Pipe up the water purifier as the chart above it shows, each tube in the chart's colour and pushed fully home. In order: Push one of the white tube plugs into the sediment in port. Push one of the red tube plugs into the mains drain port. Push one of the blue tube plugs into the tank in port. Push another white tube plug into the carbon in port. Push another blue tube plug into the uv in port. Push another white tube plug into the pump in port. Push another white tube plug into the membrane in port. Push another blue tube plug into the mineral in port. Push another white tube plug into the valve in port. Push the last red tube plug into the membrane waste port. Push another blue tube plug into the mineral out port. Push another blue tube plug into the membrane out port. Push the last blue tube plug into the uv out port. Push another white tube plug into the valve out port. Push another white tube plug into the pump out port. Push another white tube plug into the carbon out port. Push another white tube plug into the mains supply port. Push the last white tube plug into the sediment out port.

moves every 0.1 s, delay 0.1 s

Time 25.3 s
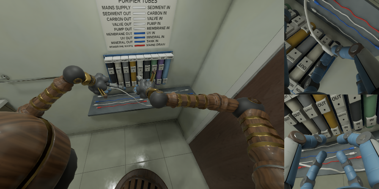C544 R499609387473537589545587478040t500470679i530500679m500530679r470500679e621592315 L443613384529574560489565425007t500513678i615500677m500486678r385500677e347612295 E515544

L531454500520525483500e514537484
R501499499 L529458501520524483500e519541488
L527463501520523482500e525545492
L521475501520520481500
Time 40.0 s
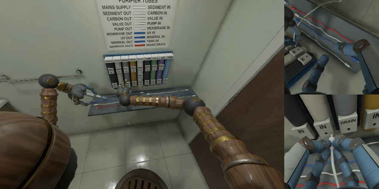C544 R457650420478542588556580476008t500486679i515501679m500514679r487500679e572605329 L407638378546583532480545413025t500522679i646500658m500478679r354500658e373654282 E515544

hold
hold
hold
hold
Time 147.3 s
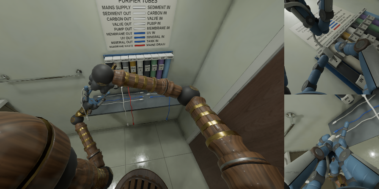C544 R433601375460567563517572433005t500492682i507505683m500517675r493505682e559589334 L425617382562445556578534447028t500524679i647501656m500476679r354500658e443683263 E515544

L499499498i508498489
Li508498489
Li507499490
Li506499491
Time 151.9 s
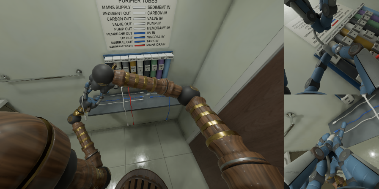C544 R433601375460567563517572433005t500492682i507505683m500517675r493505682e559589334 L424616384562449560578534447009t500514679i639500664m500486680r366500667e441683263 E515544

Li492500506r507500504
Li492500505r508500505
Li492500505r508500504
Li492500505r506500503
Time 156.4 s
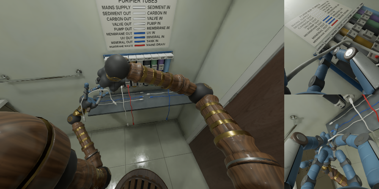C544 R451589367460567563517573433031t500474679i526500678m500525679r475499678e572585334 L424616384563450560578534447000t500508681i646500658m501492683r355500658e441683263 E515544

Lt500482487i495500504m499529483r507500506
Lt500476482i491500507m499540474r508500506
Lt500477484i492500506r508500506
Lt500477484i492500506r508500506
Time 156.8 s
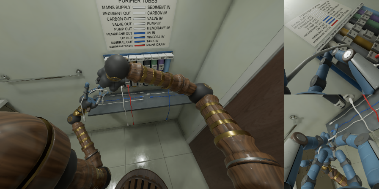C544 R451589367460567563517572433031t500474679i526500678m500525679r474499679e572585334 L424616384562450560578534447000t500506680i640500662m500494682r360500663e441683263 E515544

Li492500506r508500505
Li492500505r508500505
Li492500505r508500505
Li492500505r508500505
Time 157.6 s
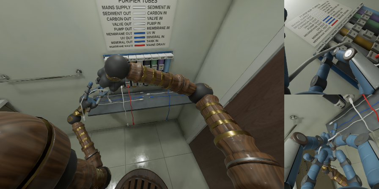C544 R451589367460567563517572433031t500474679i526500678m500525679r474499679e572585334 L424616384562450560578534447000t500507680i620500675m500495682r380500675e441683263 E515544

Li497500501
Li497500501r501500501
Li498500501
hold
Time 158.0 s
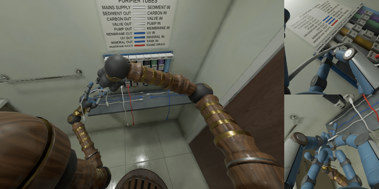C544 R451589367460567563517572433031t500474679i526500678m500525679r474499679e572585334 L424616384562450560578534447000t500507680i617500677m501495682r384500677e441683263 E515544

hold
hold
hold
hold
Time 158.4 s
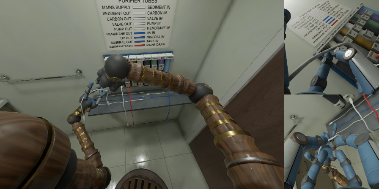C544 R451589367460567563517572433031t500474679i526500678m500525679r474499679e572585334 L424616384562450560578534447000t500507680i616500677m501495682r385500677e441683263 E515544

hold
hold
hold
hold
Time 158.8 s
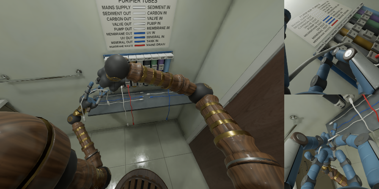C544 R451589367460567563517572433031t500474679i526500678m500525679r474499679e572585334 L424616384562450560578534447000t500507680i616500677m501495682r385500677e441683263 E515544

hold
hold
hold
hold
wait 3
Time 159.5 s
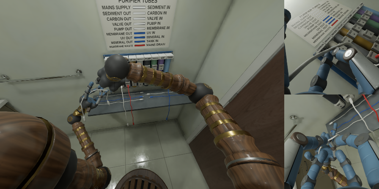C544 R451589367460567563517572433031t500474679i526500678m500525679r474499679e572585334 L424616384562450560578534447000t500507680i616500677m500495682r385500677e441683263 E515544

hold
hold
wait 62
R503502500497501501500t500498500i502500500m500502500r498501500
R505505502494502501500t500494500i506500500m500507500r494501500
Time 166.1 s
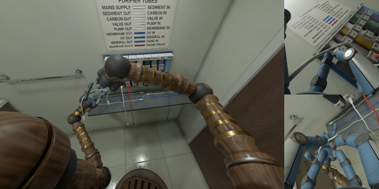C544 R451589367460567562516572433032t500474679i526500678m500525679r474500679e572585334 L424616384562450560578534447000t500507680i616500677m500495682r385500677e441683263 E515544

R507510504490504501500m500506500r494500500
R509515506485505502500
R512520509481506503500
R514523511478508504500
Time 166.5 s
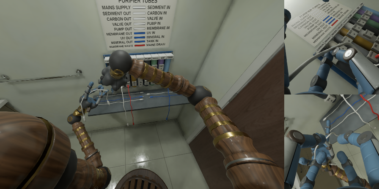C544 R454596369462577551510558419043t500469679i531500678m500531679r469500679e573589334 L424616384562450560578534447000t500507680i616500677m501495682r385500677e441683263 E515544

R512524511477508504500
R510524511477508503500
R506525510477508503500
R502526510478508503500
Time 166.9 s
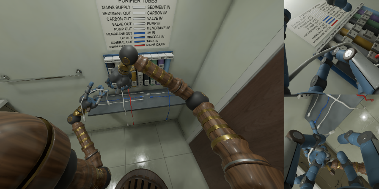C544 R459607374462589526496526404044t500468679i531500678m500532679r468500679e572597332 L424616384562450560578534447000t500507680i616500677m501495682r385500677e441683263 E515544

R499527511478507503500
R497527511477507504500
R496527511478508504500
R495528510478508503500
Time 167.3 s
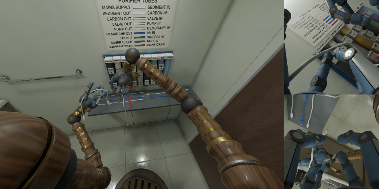C544 R458620378457590497484490402044t500468679i531500678m500532679r468500679e567603330 L424616384562450560578534447000t500507680i616500677m500495682r385500677e441683263 E515544

R494527510479508503500
R492527510480508503500
R488528509482507503500
R484527509485506503500
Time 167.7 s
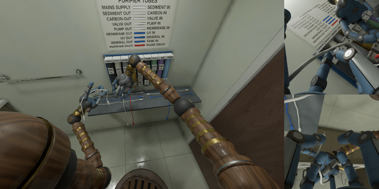C544 R454633382451583473474457413044t500468679i531500678m500532679r468500679e558607329 L424616384562450560578534447000t500507680i616500677m501495682r385500677e441683263 E515544

R482523508489504502500
R482518507492503501500
R486512504495503501500
R492507501498502501500
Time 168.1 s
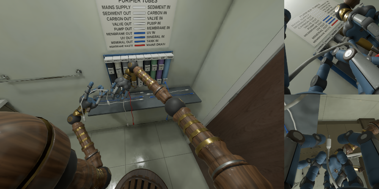C544 R446642386447576462472442424044t500468679i531500678m500532679r468500679e545605329 L424616384562450560578533447000t500507680i616500677m501495682r385500677e441683263 E515544

R498503500500501500500
R500500499
hold
hold
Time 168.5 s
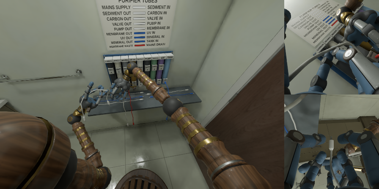C544 R444644387447575461471441425044t500468679i531500678m500532679r468500679e541605329 L424616384562450560578534447000t500507680i616500677m500495682r385500677e441683263 E515544

hold
hold
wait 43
R497499497
R492500495501500499500
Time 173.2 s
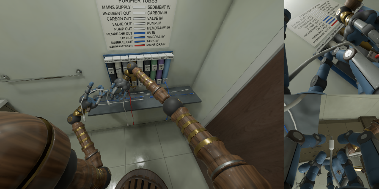C544 R444644387447575462471441425044t500468679i531500678m500532679r468500679e542605329 L424616384562450560578534447000t500507680i616500677m501495682r385500677e441683263 E515544

R487501493501500497500
R484501492501499496500t500502500i498500500m500497500r502500500
R484502491502499497500i497500499m500496499r503500499
R486503491502499497500t500508497i488500495m500487495r512500495e487493498
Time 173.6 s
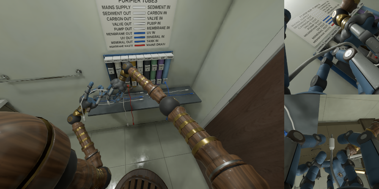C544 R438645384450578462469443424041t500469679i531500678m500530679r469500679e537603328 L424616384562450560578534447000t500507680i616500677m501495682r385500677e441683263 E515544

R488504492501500497500t500501500i500499500m500499500r501500500e487492499
R489503493501500498500t500506498i492500497m500491497r508500497
R492502494501500498500t500498502i504500503m500504503r496500503
R495501495501500498500t500502499i498500499m500497499r502500499
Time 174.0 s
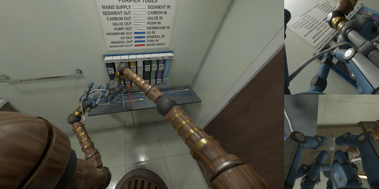C544 R432647381454580463467446423028t500475677i524500676m500522676r476500676e532601328 L424616384562450560578534447000t500507680i616500677m501495682r385500677e441683263 E515544

R498500496501499499500t500507497i490500496m500489495r510500496
R499499497501499498500t500503501i499500502m500498501r501500502
R500499498502499497500m500501503
R500498498502499496500t500500503i502500504m500502504r498500504
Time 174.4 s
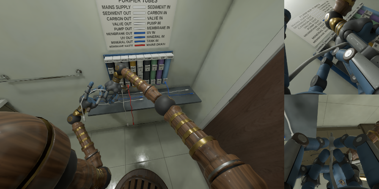C544 R431647381457582464466448422021t500478677i521500677m500519676r480500677e530600327 L424615384563450560578534447000t500507680i616500677m501495682r384500677e441683263 E515544

R501498498502499495500t500503501i497500501m500498501r502500501
R500498498502499495500t500505500i495500500m500495500r504500500
R500499498502499496500t500506500i494500500m500495500r505500500
R500499498501499497500t500505500i494500500m500495500r505500500
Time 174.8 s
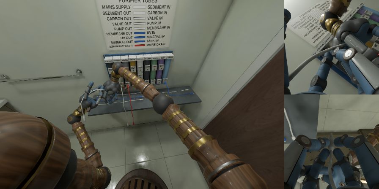C544 R431647381463586465464452420016t500481679i520500679m500517679r481500679e527597327 L424616384562450560578534447000t500507680i616500677m501495682r384500677e441683263 E515544

R501499498501499498500t500505500i494500500m500495500r505500500
Rt500501499i494500499m500499499
R501499498501500499500i493500499r500500499
Rt500508496i490500494m499488494r511500494
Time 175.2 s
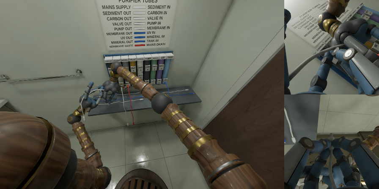C544 R431647381465587466464454419012t500484679i514500680m501515680r484500680e525595327 L424616384562450560578534447000t500507680i616500677m501495682r385500677e441683263 E515544

Rt500516492i480500487m499478488r522500487
Rt500521488i471500479m500470480r531500480
Rt500515491i479500486m500477486r523501486
Rt500514492i481500487m499479487
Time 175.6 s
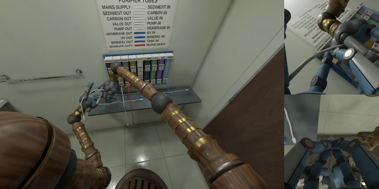C544 R431647381466588466463455419006t500487678i511500678m501513679r485499679e525595327 L424616384562450560578534447000t500507680i616500677m501495682r385500677e441683263 E515544

hold
hold
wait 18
R502499498 L499500497t500477485i501500499m499535477r499500499
L497502495500500501500t500488491i510500495m499521487r489500495
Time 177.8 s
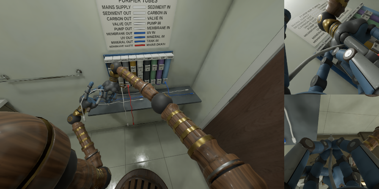C544 R431647381466588466463455419006t500487678i511500678m501513679r485499679e525595327 L424616384563450560578534447000t500507680i616500677m501495682r385500677e441683263 E515544

R503499498 L494504492500500502500t500509499i523500486m500497496r479500489
R503498498501499500500 L491506489499501503500t500516501i522500486m500481500r482500490
R504498499 L488508487499501504500t500515499i518500487m500478501r486500490
R504499499501499499500 L487508486499502506500t500511499i515500488m500486500
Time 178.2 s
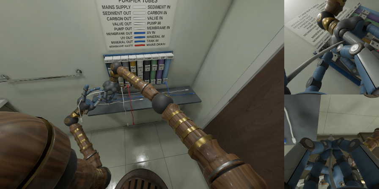C544 R431647381466588467464456418006t500487678i511500678m501513679r485500679e526595327 L420618380564453560576536446012t500518680i637500664m500486680r364500666e441683263 E515544

R505499499502499499500 L485506486498503509500t500506498i513500489r494500495
R504498499502499500500 L483503488497505511500t500501500i508500492
R505498498503498499500 L482498490497507515500t500498501r495500496
R505497498506496498500 L480493491496509519500t500497501r495500496
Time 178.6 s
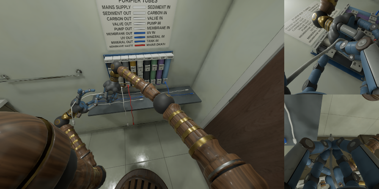C544 R433647381468589469465458416006t500487678i511500678m501513679r485500679e528596328 L414622375574464557568544441028t500525678i650500654m500478679r361500663e433682264 E515544

R506495498509494497500 L479491491495511521500r495500496
R507493498512493497500 L479490492495511522500t500498500r496500496
R507492498515491496500 L479490493495511522500i503500497r497500497e434473515
R509491498517489495500t500516491i478500486m499476485r525500485 L480491493494510522500t500497499
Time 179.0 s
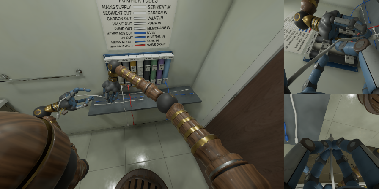C544 R436645381476596484473477406006t500488678i511500678m500514679r484500679e534597329 L404619372590498544536559428027t500524680i649500655m500478679r355500659e401673273 E515544

R509491498518488494500t500517489i476500483m500473482r528500482 L479497494492506521500i502500498
R510492498518489494500t500519488i473500481m500470480r530500480e514495504 L480503497491502521500i500499500
R510492499518489495500e516493505 L479510499489498521500i499499501
R511492500518489495500 L479515500488495521500t500501500i498499501
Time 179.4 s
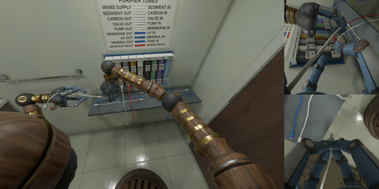C544 R439641381484599505488503401006t500488678i510501678m500514679r484500679e540596331 L396622371588528538516557420024t500521679i649500654m500478679r354500658e386664277 E515544

R511493499518489494500 L480517501488494520500i497499501
R510494499518489494500 L480518502487493520500i499499499
R508494501518488494500 L480520502487492520500i501499497e480484499
R505495502519488494500 L482520503488493520500i503499495e478482495
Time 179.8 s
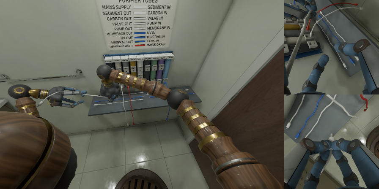C544 R442638382489595530506530405006t500488678i510501678m500513679r484500679e547594332 L387632372570561537508544411025t500522679i643500661m500478679r354500658e376657278 E515544

R503497502519489495500 L483520503487493520500i504500494e477480495
R501498502518489495500 L483521503487493520500i506500492e477479496
R501497503518488494500t500516489i477499484m500473482r527500482 L486519503489493518500i508500491e480481498
R500497503518488495500t500513492i482499488m500478486r522500486 L488515503491494516500i509500489e484484500
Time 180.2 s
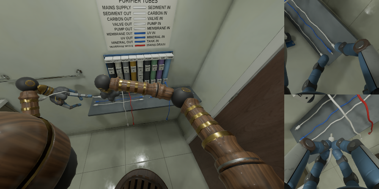C544 R443637385490584554526554420006t500488678i510501678m500513679r484500679e552591333 L378643374543585529506529404025t500522679i642499661m500478679r354500658e367649275 E515544

R500498502518489495500 L492510502494496511500i511500487e488487501
R501499503519489495500t500514491i480500487m500477485r524500485 L495506500496497507500i511501486e493491501
R501498503519488495500 L497502499i510501487
R501498503518488495500t500516490i478500485m500474483r527501483 Li508501489
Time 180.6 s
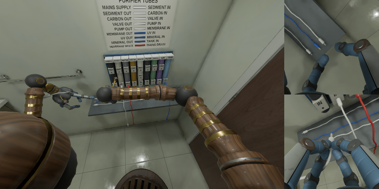C544 R443636387485567573544571444006t500488678i511500678m500513679r484499679e557589334 L374648375528593523508521403025t500522679i651500653m500478679r354500658e361644275 E515544

R501499502516490496500t500518489i475500483m500472481r529501481 Li506500490
R501499502513492496500t500519488i474500481m500470480r530501479 Li505500492
R501499502510494497500 L501499499500500500500i504500493
R501499501506496498500 Li503500494
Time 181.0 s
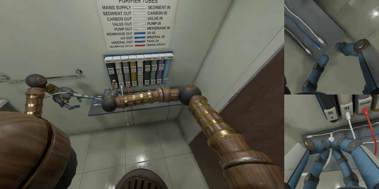C544 R442635389478550584555577468006t500488678i510500678m500513679r484499679e561588334 L374648375528593523508521403025t500522679i655500649m500478679r354500658e361644275 E515544

R502499500503498499500 L500498498i502500495
R502499499501499500500 Li502500495
Li502500495
Li502499495
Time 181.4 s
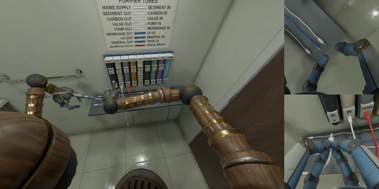C544 R442635390476547585557578473006t500488678i510500677m500513679r484499679e562587334 L374648375527593523508521403025t500522679i654500649m500478679r354500658e361644275 E515544

R502499500 Li502499496
R502496500 L501500496i501500496
R502492499 L502502492i501500496
R501486498 L504505487i502500495e502506489
R500480497 L505507482i502500495e503507484
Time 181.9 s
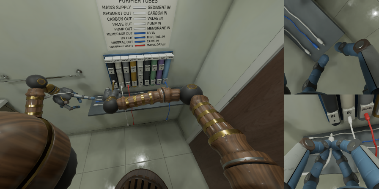C544 R442633390476547585557578473006t500488678i510500677m500513679r484499679e562587334 L374649374527593523508521403025t500522679i653500651m500478679r354500658e362645274 E515544

R500476495 L506510477i503500494e506510480
R500473495 L507511476i503500494e508511479
R500472495t500517490i477500485m500474483r527501483 L505508485i503500494e506507488
R499474496t500513492i482500488m500479486r522501486 L503503495i503500494
